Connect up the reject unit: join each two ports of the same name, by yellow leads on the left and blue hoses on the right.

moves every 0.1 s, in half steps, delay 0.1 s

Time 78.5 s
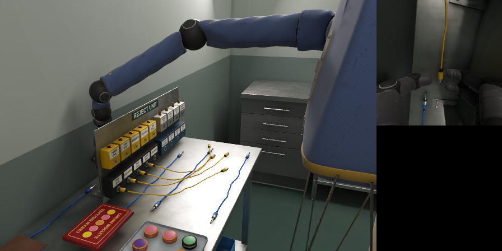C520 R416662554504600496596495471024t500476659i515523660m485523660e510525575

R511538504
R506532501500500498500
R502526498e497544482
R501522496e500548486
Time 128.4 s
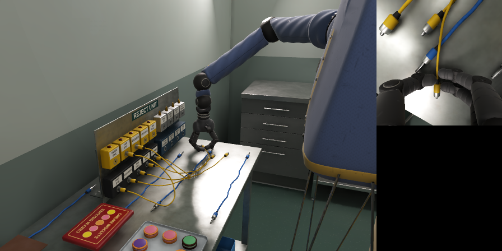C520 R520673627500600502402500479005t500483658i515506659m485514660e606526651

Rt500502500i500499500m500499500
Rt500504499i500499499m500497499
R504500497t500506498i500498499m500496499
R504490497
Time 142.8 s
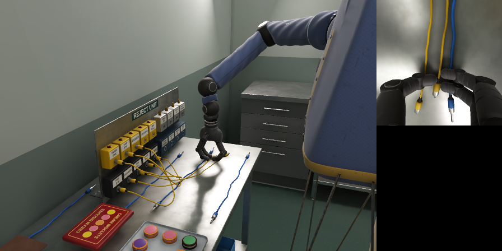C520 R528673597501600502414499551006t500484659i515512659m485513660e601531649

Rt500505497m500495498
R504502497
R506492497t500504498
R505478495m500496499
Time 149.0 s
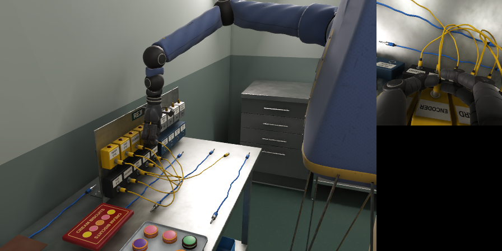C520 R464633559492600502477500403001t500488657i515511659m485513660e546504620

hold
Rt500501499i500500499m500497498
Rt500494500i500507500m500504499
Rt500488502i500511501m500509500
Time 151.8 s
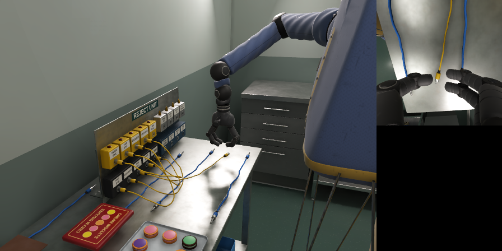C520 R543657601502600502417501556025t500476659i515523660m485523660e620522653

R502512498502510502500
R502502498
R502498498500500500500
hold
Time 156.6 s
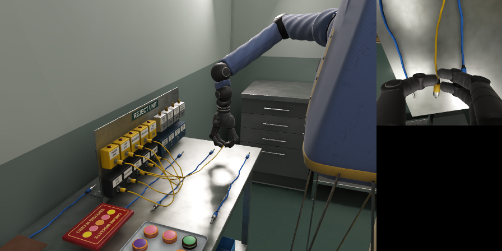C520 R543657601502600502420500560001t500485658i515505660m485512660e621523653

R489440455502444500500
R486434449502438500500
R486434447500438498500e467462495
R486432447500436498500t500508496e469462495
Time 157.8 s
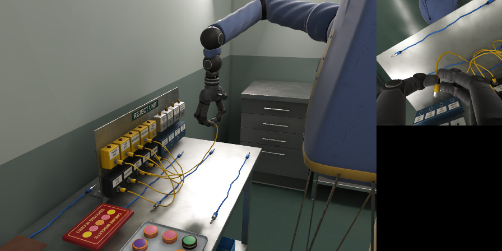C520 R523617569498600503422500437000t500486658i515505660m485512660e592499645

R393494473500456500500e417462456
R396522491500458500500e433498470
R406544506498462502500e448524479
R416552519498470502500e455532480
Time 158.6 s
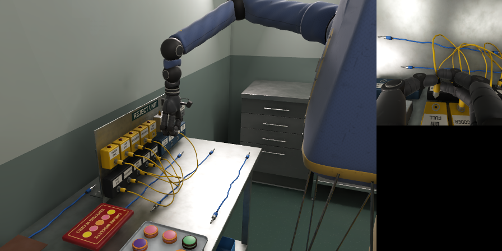C520 R483628569498600501461500408000t500486658i515505660m485512660e562498631

R466520515
R479510511
R491506505
R496502501
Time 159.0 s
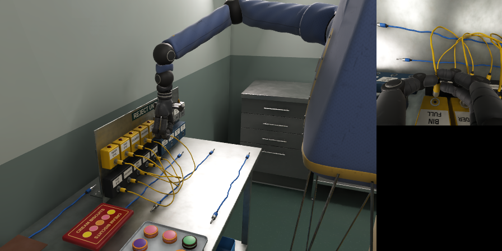C520 R475632573497600501462500407000t500486658i515504660m485512660e558503629

R498500498
hold
hold
hold
R496498501502492502500
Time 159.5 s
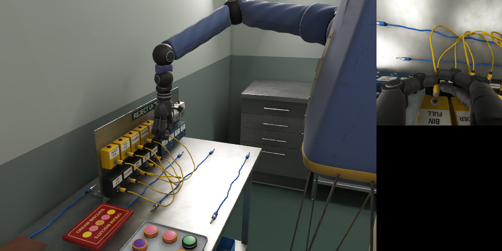C520 R475633573496600501462500408000t500486658i515504660m485512660e558503629

R491498505503486504500
R487498506
R485496506500496500500
R484496504
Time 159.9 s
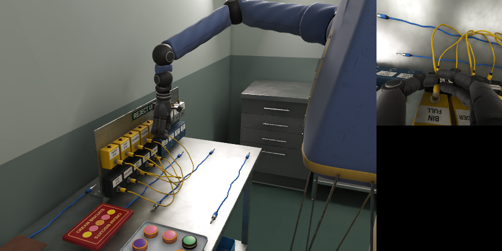C520 R473633574495600502468500405000t500486658i515504660m485512660e558503629

R484496504
R482496505
R481496505
R486498504
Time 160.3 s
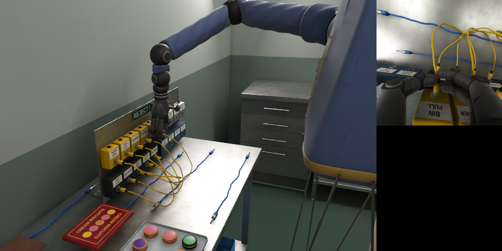C520 R471633575495600502469500405000t500486658i515505660m485512660e557503628

hold
R496496499
R503496495
hold
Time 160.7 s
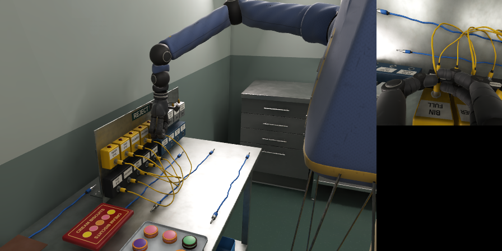C520 R470633576495600502469500405000t500486658i515504660m485512660e557504628

hold
R501496496
hold
hold
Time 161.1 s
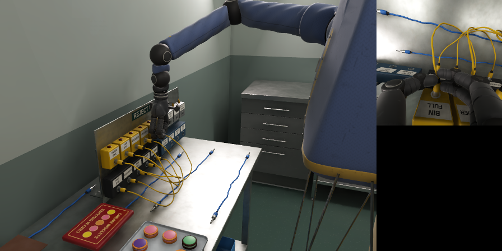C520 R471633575495600502469500405000t500486658i515504660m485512660e557503628

Rt500503498i500500498m500497498
Rt500496500i500510500m500505499
Rt500491502i500517500m500510500
R502494498t500490501i500516500m500510500
R507478495
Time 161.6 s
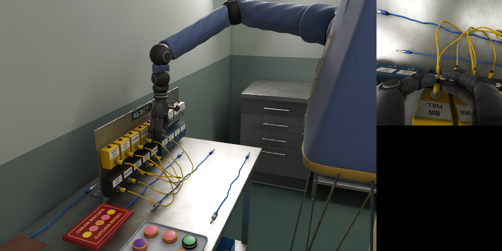C520 R471633575495600502468500405014t500480659i515516660m485518660e557503628

R517460491t500497499i500504500e513476504
R538450482t500500499m500501500
R559450477500504500500
R579466490500520498500
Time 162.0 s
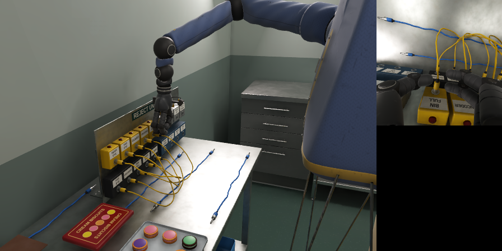C520 R476625573494600502468500405024t500476658i515523660m485523660e560499630

R590488509500536498500e560502536
R584512532500550498500e564516539
R570532550498560498500e564530537
R561544558498564498500
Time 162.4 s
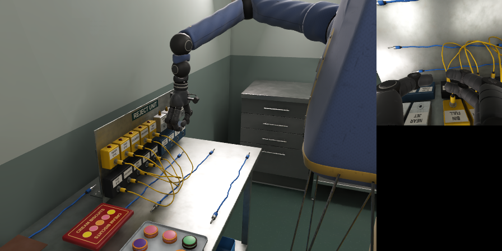C520 R494624577496600503442500419024t500476658i515523660m485523660e573498637

R561546558500566498500
R561546556500564498500
R559546554500564498500e565538529
R559548554500566498500e562534525
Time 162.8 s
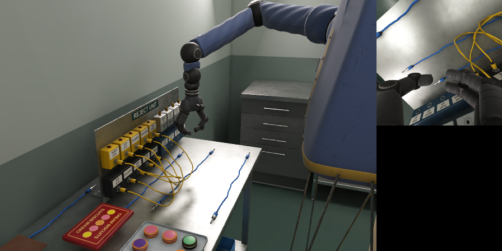C520 R507635590498600503410500455024t500476658i515523660m485523660e587507644

R557550554500564500500e564534523
R557550554500564500500
R556554552502564500500
R547558544502564500500
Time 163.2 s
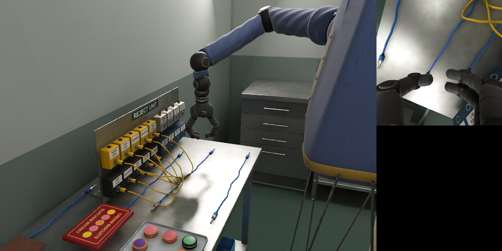C520 R519646603500600503400500503024t500476658i515523660m485523660e600514649

R535562531500562500500
R521554517500550500500e515528504
R509540507500534500500
R502524498500520502500
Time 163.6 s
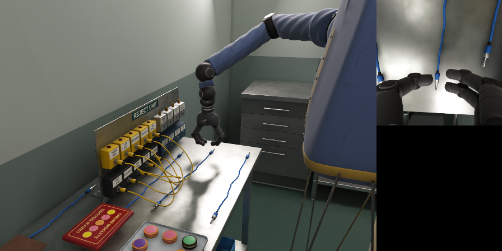C520 R525659609502600502410501543024t500476658i515523660m485523660e607522651

R503512495500510502500
hold
hold
hold
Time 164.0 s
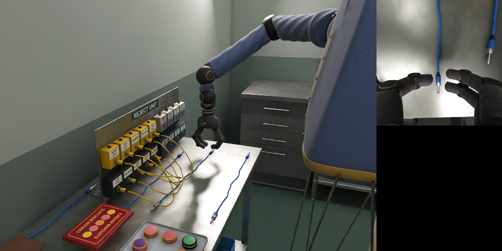C520 R526662609501600502413500549024t500476658i515523660m485523660e608524651

R504516499500496500500
R506532499500492500500
R506538499502492500500
R504534497
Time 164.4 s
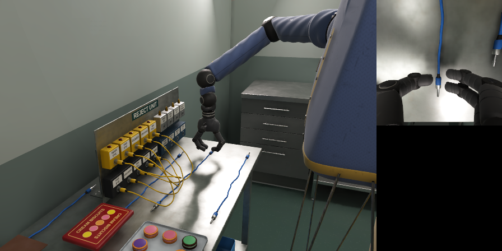C520 R526667610501600502411500546024t500476658i515523660m485523660e607525651

R503530495500498500500
R504522497
R500510498
hold
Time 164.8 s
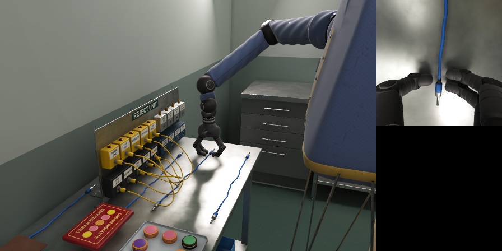C520 R526673610502600502411501545024t500476658i515522659m485522660e605529650

R501500496
Rt500500501i500501502
Rt500504501i500497502m500496501
Rt500505500i500496501
Ri500496501m500495500
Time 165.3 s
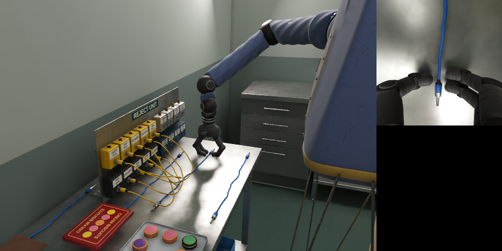C520 R526673610501600502411500545022t500477658i515521659m485522660e606529650

Rt500503500i500496501m500495500
Rt500503500i500496501m500495500
Ri500496501m500495500
Rt500503500i500496501m500495500
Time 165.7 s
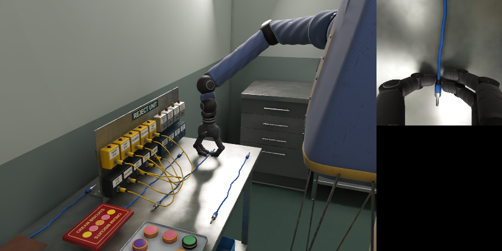C520 R526673610501600502411500545011t500482658i515516659m485516660e606529650

Rt500504500i500496501m500495500
Rt500499500i500496501m500501500
Ri500496501m500501500
Ri500495500
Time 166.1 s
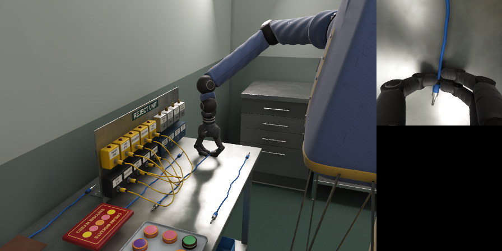C520 R526673610501600502411500545005t500484659i515512660m485512660e606529650

Ri500496500
Ri500496500
Ri500496500
Ri500496500
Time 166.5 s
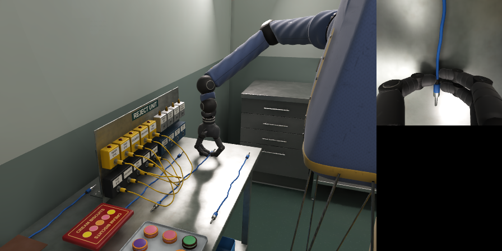C520 R526673610501600502411500545006t500482658i515508659m485513660e606529650

Ri500496500
Rt500503500i500499500m500498500
Rt500505499i500499499m500497499
R502500498t500507497i500497498m500496498
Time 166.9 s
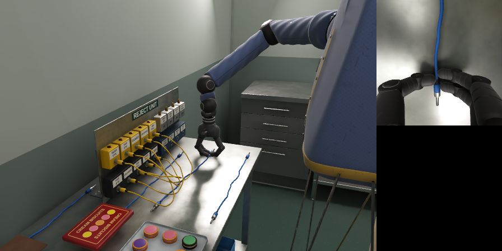C520 R526673610501600502411500545005t500482658i515506660m485513660e606529650

R502490498m500496498e498492500
R502476498t500505498
R500452498
R502438498t500505498m500496498
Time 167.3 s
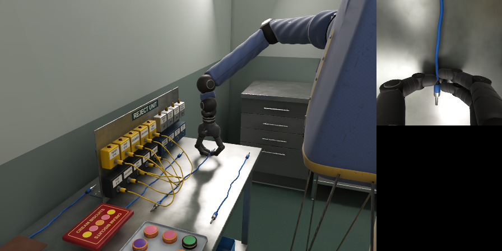C520 R526671610501600502411500545003t500484658i515506660m485513660e606528650

R501438496
R501448496m500495498
R500470498i500496498e504486501
Re498490500
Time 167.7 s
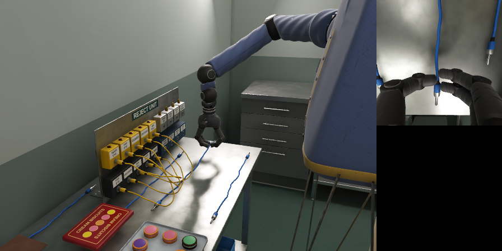C520 R527659609501600502411500545003t500484658i515507660m485512660e610523651

R500498498
hold
hold
R500494500500488500500t500506497i500495498m500495498
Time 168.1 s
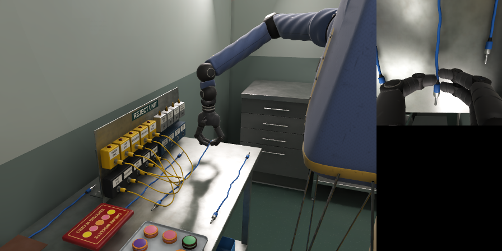C520 R526658610502600502411500545003t500484659i515507660m485512660e609522651

R497492505500474500500t500508496i500494497m500494497
R491488509500458500500
R490484514500446500500
R488482514500438500500i500493496e500484500
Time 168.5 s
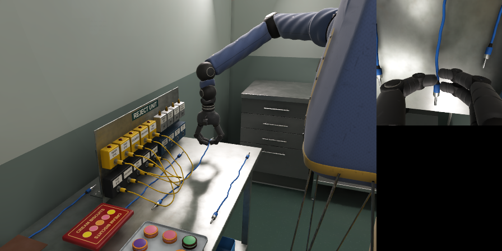C520 R525657611501600502404500528002t500484658i515506660m485512660e609521651

R488482514500438500500e500486500
R486482516502438502500e500484500
R489484518502436502500
R486486516500436500500
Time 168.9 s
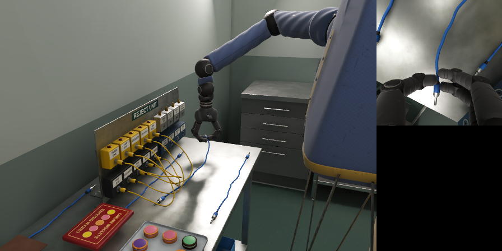C520 R522654615500600503402500482002t500484658i515506660m485512660e609517651

R486488516500438500500
R480486517500438500500e496490499
R479490519500438500500
R475496522500436500500e494514499
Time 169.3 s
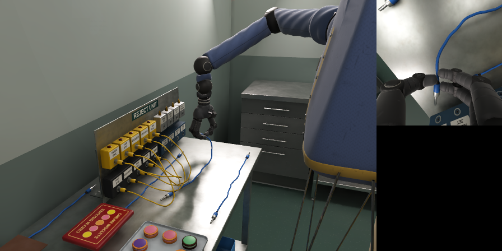C520 R519652619498600502421500439002t500484658i515506660m485512660e609515651

R467502523500438502500e492520499
R461520526502450502500
R455528525502464502500
R460528518500482500500
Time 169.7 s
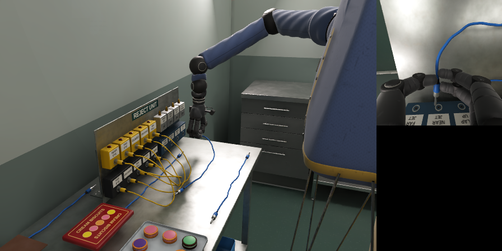C520 R512654625497600502454500411002t500484658i515506660m485512660e605517651

R471524510
R482516505
R490508501502500502500
hold
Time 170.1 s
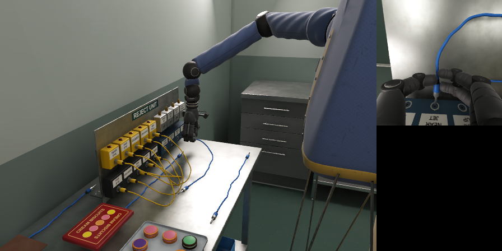C520 R505660628497600501461500408002t500484658i515506660m485512660e599520649

R500498498
hold
hold
hold
R498500500500496500500
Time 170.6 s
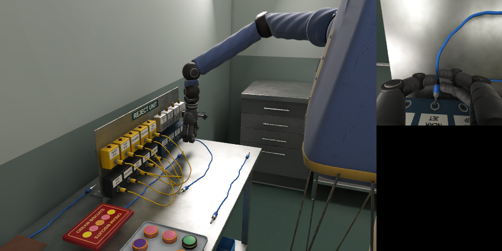C520 R504660628497600502461500408002t500484658i515506660m485512660e598520649

R495504505498494500500
R489502506
R485498506
R486496504
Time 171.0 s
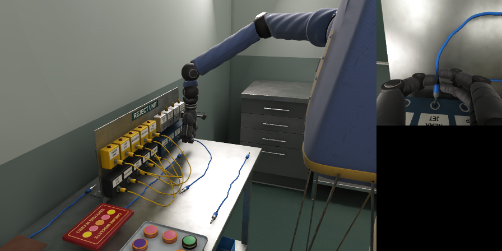C520 R502661630497600501464499407002t500484658i515506660m485512660e597521648

R490496501
hold
hold
hold
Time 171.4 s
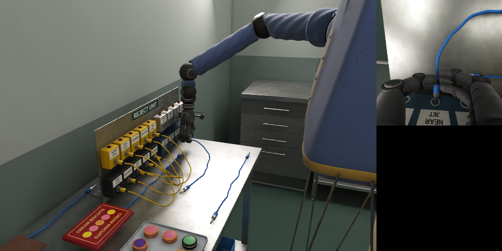C520 R500661631497600501464499407002t500484658i515506660m485512660e595521648

hold
R492496501
R484496504502500498500e473498492
R479496505e468500491
R477496506e476504491
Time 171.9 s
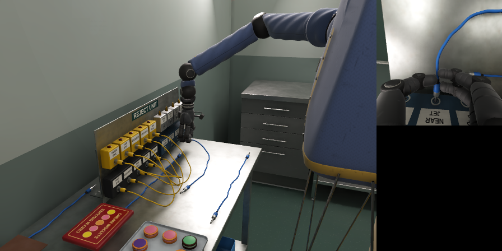C520 R499662631497600501464500407002t500484658i515506660m485512660e593520647

R486498502e483502496
R490494501e490502499
Rm500494497
hold
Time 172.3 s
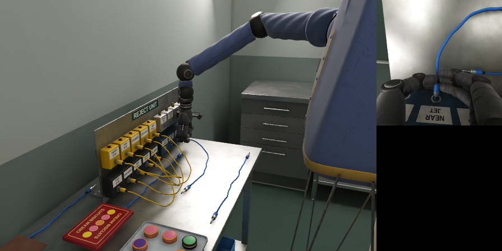C520 R497662632498600501463500407002t500485658i515506660m485512660e591520646

hold
R484494502500500502500
R479494505
R475494508
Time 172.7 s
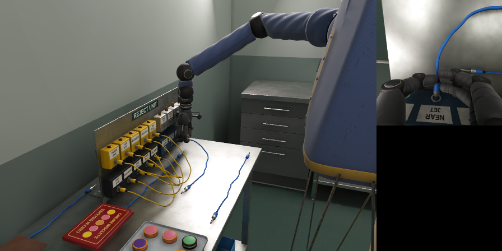C520 R497662632497600501463500407002t500485658i515506660m485512660e591520646

R471492506
hold
R490494499500500500500
R499494496
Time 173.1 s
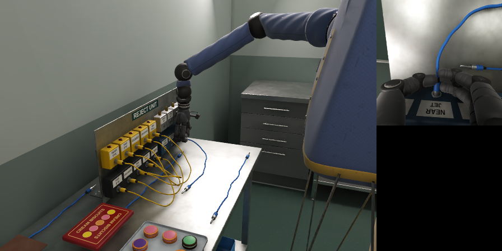C520 R495662633497600501463500407002t500485658i515506660m485512659e589521646

R507494493
R509494493
Rt500506497i500495497m500495498
Rt500507497i500494497m500494498
